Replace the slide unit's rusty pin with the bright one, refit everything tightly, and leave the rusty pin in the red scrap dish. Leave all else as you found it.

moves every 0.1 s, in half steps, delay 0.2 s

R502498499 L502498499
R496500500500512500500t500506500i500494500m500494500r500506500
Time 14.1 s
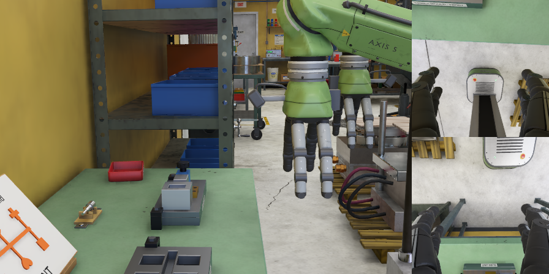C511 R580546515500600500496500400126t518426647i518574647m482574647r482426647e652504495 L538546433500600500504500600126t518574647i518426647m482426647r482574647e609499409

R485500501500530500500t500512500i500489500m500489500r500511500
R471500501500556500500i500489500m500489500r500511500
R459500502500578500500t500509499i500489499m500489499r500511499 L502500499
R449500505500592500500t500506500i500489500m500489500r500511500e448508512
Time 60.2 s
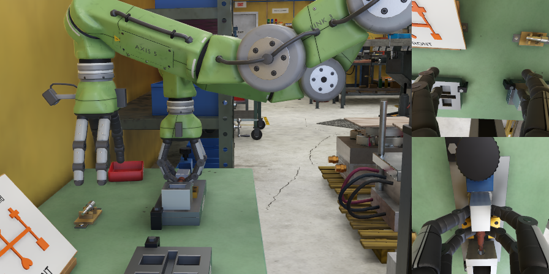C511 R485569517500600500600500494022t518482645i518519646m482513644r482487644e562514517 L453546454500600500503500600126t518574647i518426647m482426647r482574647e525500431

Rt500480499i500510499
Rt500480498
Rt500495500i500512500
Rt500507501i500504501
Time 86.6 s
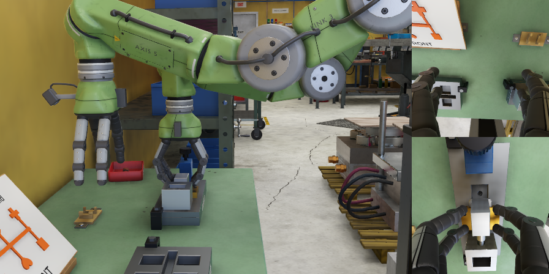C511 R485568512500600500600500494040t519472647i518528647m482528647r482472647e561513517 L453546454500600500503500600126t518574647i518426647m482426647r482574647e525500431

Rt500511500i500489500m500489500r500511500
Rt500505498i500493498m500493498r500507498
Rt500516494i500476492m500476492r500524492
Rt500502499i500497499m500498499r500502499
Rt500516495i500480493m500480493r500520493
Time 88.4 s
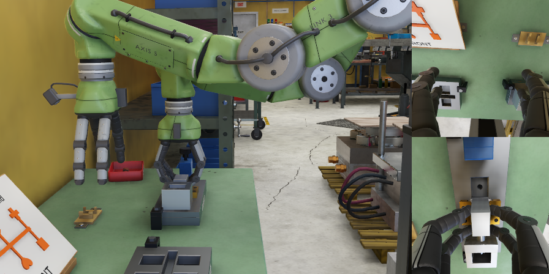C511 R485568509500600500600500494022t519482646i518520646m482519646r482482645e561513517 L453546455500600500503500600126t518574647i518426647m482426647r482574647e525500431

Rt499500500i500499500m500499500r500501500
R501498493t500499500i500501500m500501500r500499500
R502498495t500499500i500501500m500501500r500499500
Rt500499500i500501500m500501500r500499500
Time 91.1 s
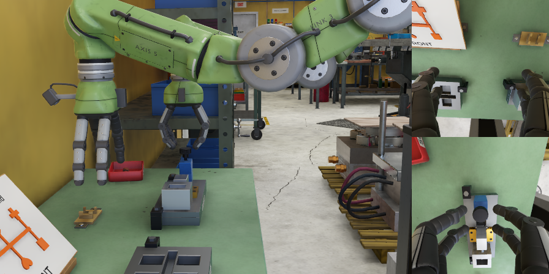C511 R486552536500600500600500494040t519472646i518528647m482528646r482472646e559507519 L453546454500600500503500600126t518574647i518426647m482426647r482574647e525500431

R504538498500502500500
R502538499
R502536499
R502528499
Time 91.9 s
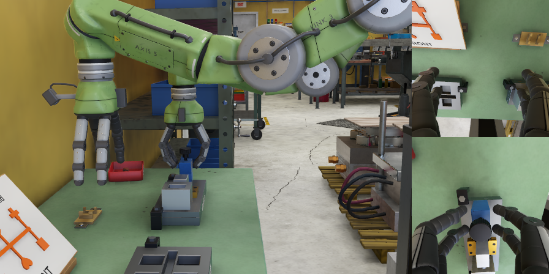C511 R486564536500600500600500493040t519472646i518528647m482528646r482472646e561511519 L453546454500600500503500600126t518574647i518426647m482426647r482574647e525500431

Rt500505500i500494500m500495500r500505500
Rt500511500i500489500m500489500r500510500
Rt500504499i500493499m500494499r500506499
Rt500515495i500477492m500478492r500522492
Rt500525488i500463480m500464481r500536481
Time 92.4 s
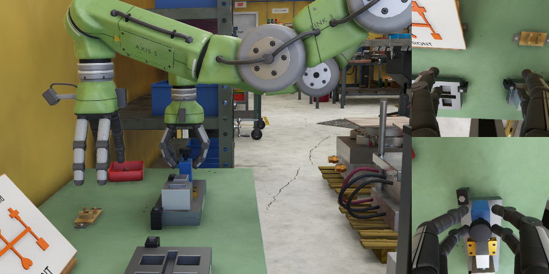C511 R486564536500600500600500493028t519479646i518522647m482522647r482478646e561511519 L453546454500600500503500600126t518574647i518426647m482426647r482574647e525500431

Rt500533482i500456471m500455471r500544472
Ri500457473m500457473r500543473
R502494499
R502484499t499530483
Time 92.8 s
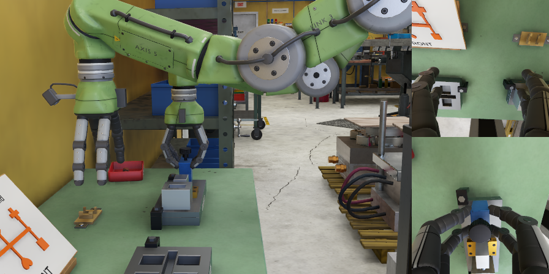C511 R486564536500600500600500493022t519481645i518519645m482519645r482481645e561511519 L453546454500600500503500600126t518574647i518426647m482426647r482574647e525500431

R502476495i500457473
R500478482
R500482467
R498486454
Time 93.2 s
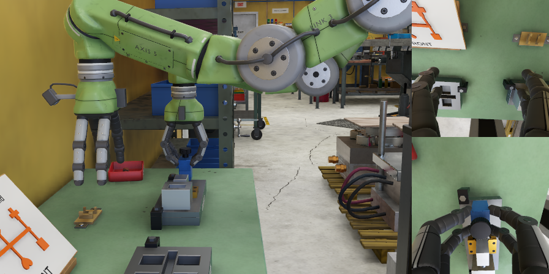C511 R486562536500600500600500493022t518481645i518519645m482519645r482482645e561511519 L453546454500600500503500600126t518574647i518426647m482426647r482574647e525500431

R499490445500498500500
R500494447
R498498454
R500506471
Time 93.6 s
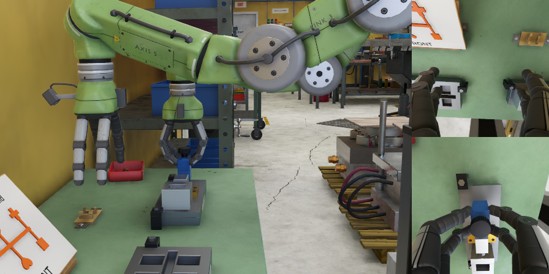C511 R486560526500600500600500494022t518481645i518519645m482519645r482482645e561511518 L453546454500600500503500600126t518574647i518426647m482426647r482574647e525500431

R500510487
R502508495
hold
hold
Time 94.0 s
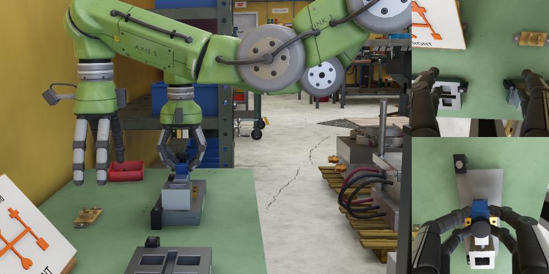C511 R485563521500600500600500493022t518481645i518519645m482519645r482482645e562512518 L453546454500600500503500600126t518574647i518426647m482426647r482574647e525500431

hold
R504500500
R504506500
R504510500
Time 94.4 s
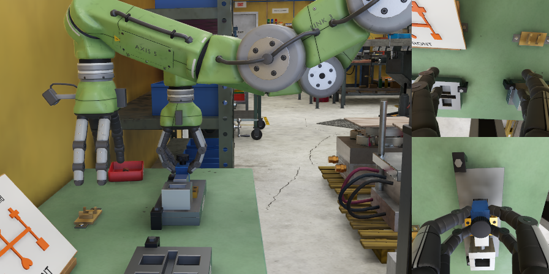C511 R485563521500600500600500494022t518481645i518519645m482519645r482482645e562512518 L453546454500600500503500600126t518574647i518426647m482426647r482574647e525500431

R502510499
R502512499
R502510499
R502504499
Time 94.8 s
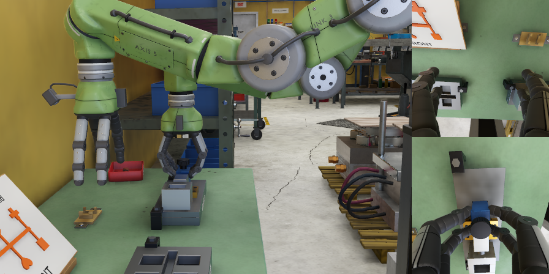C511 R486567521500600500600500494022t518481645i518519645m482519645r482482645e562513518 L453546454500600500503500600126t518574647i518426647m482426647r482574647e525500431

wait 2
R504504498t501523489i500465481m500465482r500533482
Rt500508497i500487496m500487496r500513496
R504502498t500499500i500500501m500500501r500500501
R502502499t499499500i500501500m500501500r500499500
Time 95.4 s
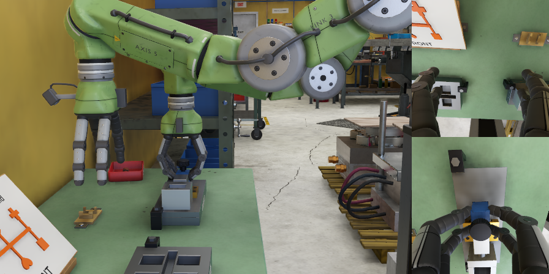C511 R485567521500600500600500493023t519481645i518519645m482519645r482481645e562513518 L453546454500600500503500600126t518574647i518426647m482426647r482574647e525500431

R502502499t500499500i500502500m500502500r500499500
R502498499
R503484501
R504472503501492502500
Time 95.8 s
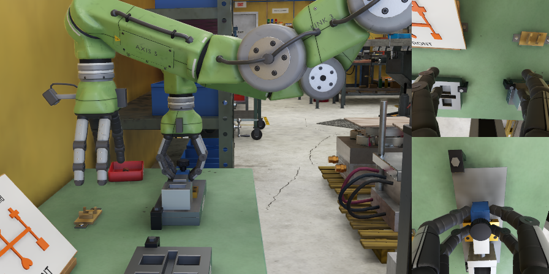C511 R485567521500600500600500493028t518478645i518522646m482522646r482479646e562513518 L453546454500600500503500600126t518574647i518426647m482426647r482574647e525500431

R502472504501462502500r500500499
R503480501500430500500
R502488499500412500500t500499500i500502500m500502500r500498500
R502494499500404500500t500497501i500503500r500497501
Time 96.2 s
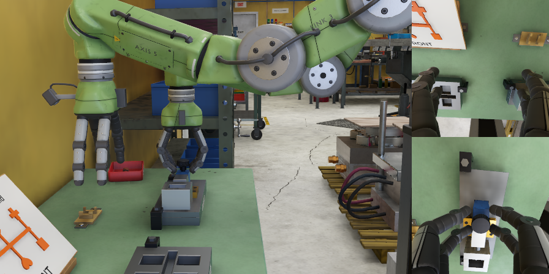C511 R485562521500600500598500520028t518478645i518522646m482522646r482479645e562511518 L453546454500600500503500600126t518574647i518426647m482426647r482574647e525500431

R502496499500400500500m500503501r500496502
R502496499500398500500
R503496501501400502500t500499501i500501501
R503494501501400502500
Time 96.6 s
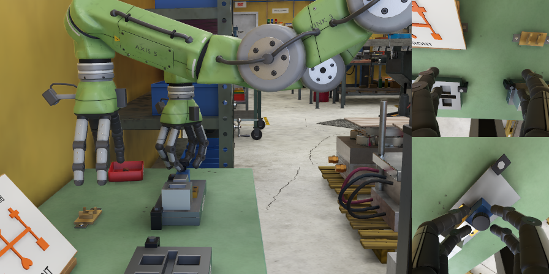C511 R485561521500600500559500581033t518476646i518525646m482525646r482475646e562508518 L453546454500600500503500600126t518574647i518426647m482426647r482574647e525500431

R502494499500400500500t500499500
R502496499500400500500
R502496499500402500500
R502496499501410502500
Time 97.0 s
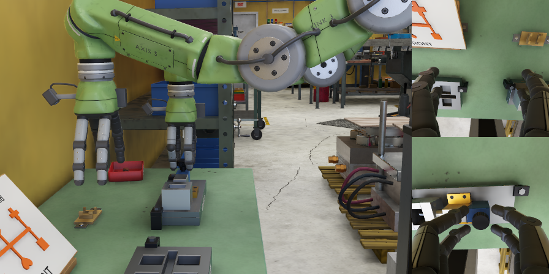C511 R485561521500600500489500599035t518475646i518525647m482525647r482475647e562505518 L453546454500600500503500600126t518574647i518426647m482426647r482574647e525500431

R502496499501444502500
hold
hold
Re497492499 Le498502501
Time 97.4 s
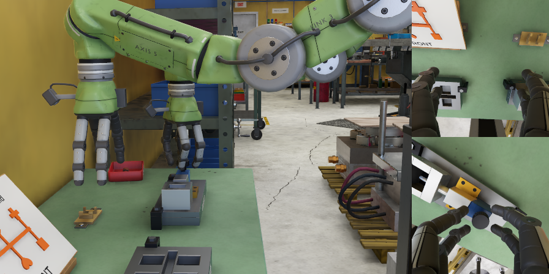C511 R485560521499600500448499586035t518474646i518525647m482525647r482475647e563504518 L453546454500600500503500600126t518574647i518426647m482426647r482574647e525500431

hold
hold
Rt500502501i500496500m500497500r500503500
Rt500504501i500494500m500495500r500505500
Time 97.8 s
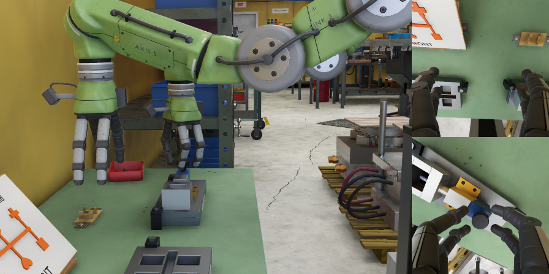C511 R485560521499600500449500586035t518474646i518525647m482525647r482475647e563503518 L453546454500600500503500600126t518574647i518426647m482426647r482574647e525500431

R502500499499500498500t500504500m500495500r500505500
Rt500506500i500494500m500495500r500505500
Rt500506500i500494500m500495500r500505500
R504498500t500505500i500494500m500495500r500505500
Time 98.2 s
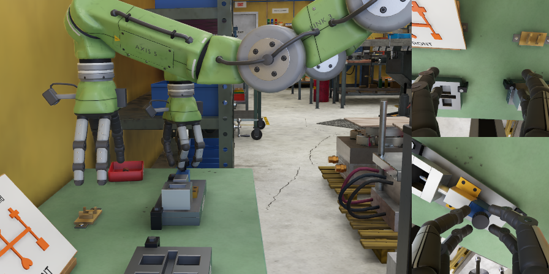C511 R485560521500600500449500586025t518479647i518520647m482520647r482480647e562503518 L453546454500600500503500600126t518574647i518426647m482426647r482574647e525500431

Rt500506500i500494500m500495500r500505500
Rt500506500i500494500m500495500r500505500
Rt500505500i500494500m500495500r500505500
Rt500506500i500494500m500495500r500505500
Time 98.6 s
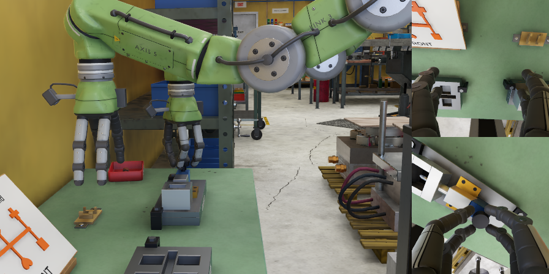C511 R486560521500600500449500586011t518486647i518513647m482515647r482485647e562502518 L453546454500600500503500600126t518574647i518426647m482426647r482574647e525500431

Rt500506500i500499499m500495500r500506500
R502500499500504500500t500506500m500495500r500506500
R502500499500522500500t500506499m500494500r500506500
R502500499500546500500m500494499r500500499
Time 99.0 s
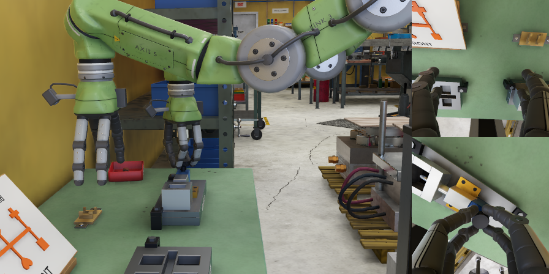C511 R486560521500600500450500586004t518491648i518511647m482510647r482491647e562503518 L453546454500600500503500600126t518574647i518426647m482426647r482574647e525500431

R500502500500576500500t500514493i500480491m500481490r500519490
R501502502502598499500t500526484i500463478m500465476r500535476
R503502501502608499500t500533475i500454464m500456462r500545463
R502500499500610500500i500457466m500458465r500543465
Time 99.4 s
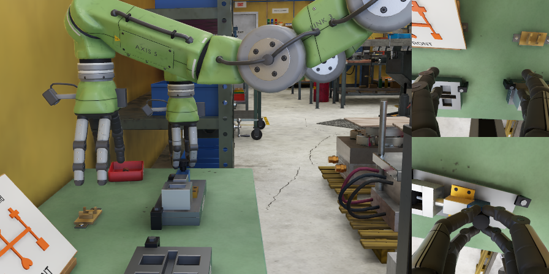C511 R486561521500600500499500600000t519495646i518508646m482506646r482495646e562505518 L453546454500600500503500600126t518574647i518426647m482426647r482574647e525500431

R502500499500610500500t499530478r500542466
R502498499500610500500m500459466
R502498499502610499500t498529479
R502498499502610499500
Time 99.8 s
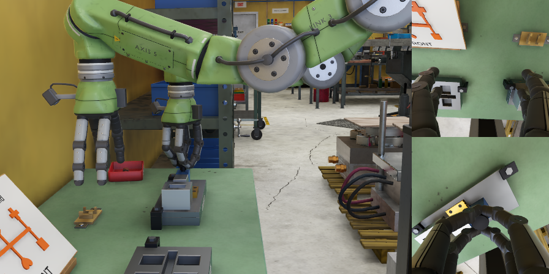C511 R486561522500600500572500569000t520498645i518507645m482505645r482496645e562508518 L453546454500600500503500600126t518574647i518426647m482426647r482574647e525500431

R502498499500610500500
R502498499500610500500
R500498500500610500500
R500500500500610500500
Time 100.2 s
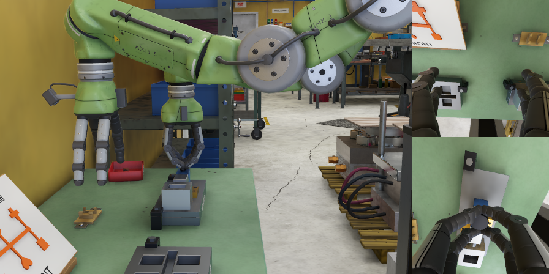C511 R486561521500600500600500495000t519498645i518507645m482505645r482496645e562511518 L453546454500600500503500600126t518574647i518426647m482426647r482574647e525500431

R500498500502610499500
R501498502502610499500
R501500502500610500500
R503498501500610500500
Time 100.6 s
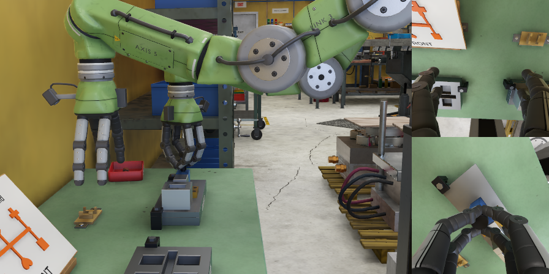C511 R486561521500600500564500424000t519498644i518507645m482505645r482496645e561513518 L453546454500600500503500600126t518574647i518426647m482426647r482574647e525500431

R503498501500610500500
R503500501500610500500
R503500501500610500500
R503498501500610500500
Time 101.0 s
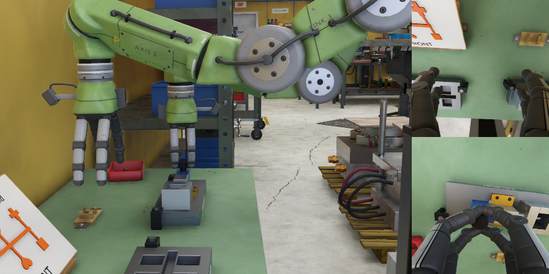C511 R485561521500600500488500401000t519498644i518507645m482505645r482496645e561515518 L453546454500600500503500600126t518574647i518426647m482426647r482574647e525500431

R504498500500610500500
R504500500499610498500
R504500498499610498500
R504498498500610500500
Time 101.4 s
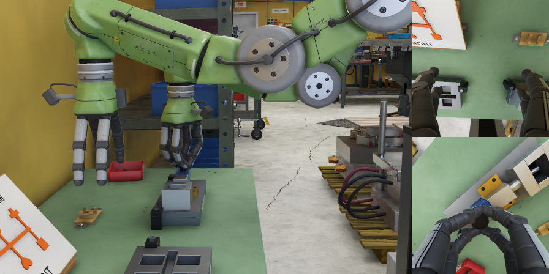C511 R485561522500600500420500440000t519498644i518507645m482505645r482496645e560517518 L453546454500600500503500600126t518574647i518426647m482426647r482574647e525500431

R504500498500610500500
R504500498500610500500
R504498498500610500500
R504500498500606500500
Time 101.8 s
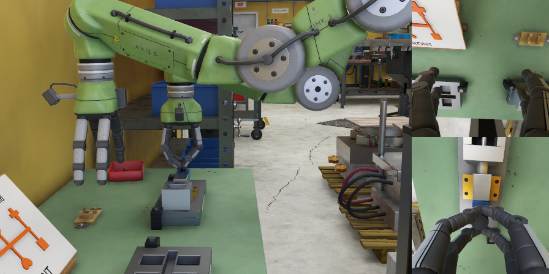C511 R485561522500600500402500518000t519498644i518507645m482505645r482496645e560519518 L453546454500600500503500600126t518574647i518426647m482426647r482574647e525500431

R503500496500588500500
R503498496500562500500
R503498496500534500500
hold
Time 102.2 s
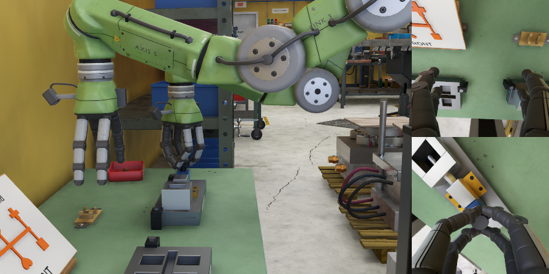C511 R485561522500600500432500573000t519498644i518507645m482505645r482496645e560520518 L453546454500600500503500600126t518574647i518426647m482426647r482574647e525500431

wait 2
Rt500525482i500461471m500462471r500537471
Rt500510493i500478487m500479487r500520487
Rt500492500i500501499m500503499r500496499
R502500499500496500500t500485502i500510501m500512501r500487501
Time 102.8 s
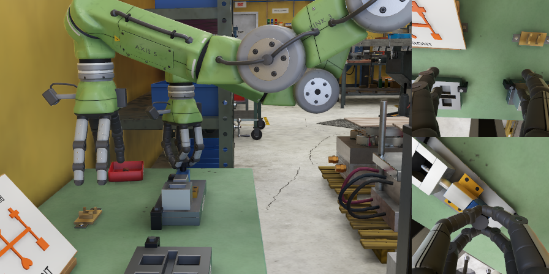C511 R485561522500600500436500577000t519498645i518507645m482505645r482496645e560520518 L453546454500600500503500600126t518574647i518426647m482426647r482574647e525500431

R504498498500476500500i500512502m500512502r500488502
R503498496500452500500t500488503i500513502r500489502
R503498496500424500500t499494501i500506501r500493502
R502496499500402500500t499498500i500501500r500498500
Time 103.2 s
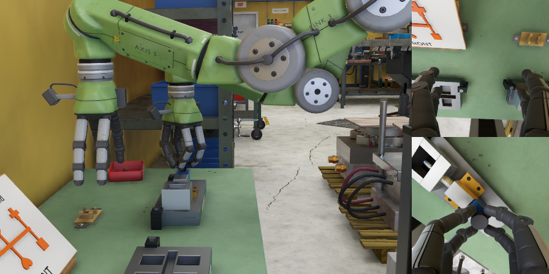C511 R486561522500600500424500565018t519483646i518517646m482516646r482484646e560520518 L453546454500600500503500600126t518574647i518426647m482426647r482574647e525500431

R502498499500392500500t500501500
R502498499500392500500i500498500r500501500
R500498500500392500500
R502498499500390500500
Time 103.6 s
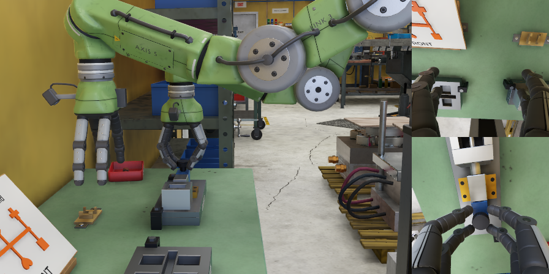C511 R486561521500600500400500495020t518482647i518518646m482517647r482482646e560519518 L453546454500600500503500600126t518574647i518426647m482426647r482574647e525500431

R502498499498390501500
R502498499498392501500
R502496499500392500500
R502496499501390502500
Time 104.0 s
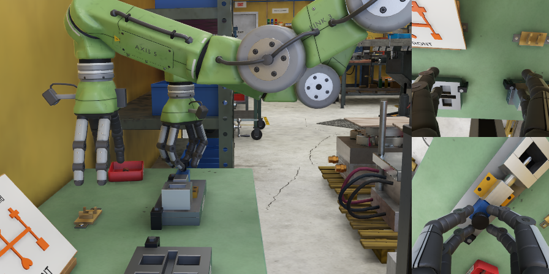C511 R486561521500600500435500424019t519483647i518518647m482517647r482482647e560517518 L453546454500600500503500600126t518574647i518426647m482426647r482574647e525500431

R502498499501390502500
R502500499500392500500
R502498499500392500500
R502498499501390502500
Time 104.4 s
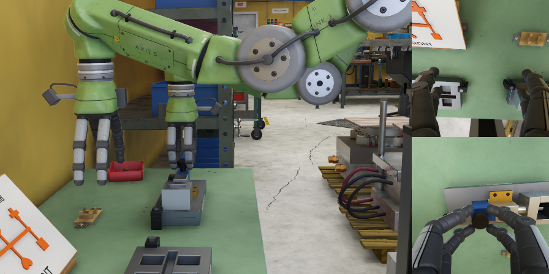C511 R486561521500600500510500400019t519483647i518518647m482517647r482483647e560515518 L453546454500600500503500600126t518574647i518426647m482426647r482574647e525500431

R502498499501390502500
R502498499500392500500
R502498499500392500500
R503500501500392500500
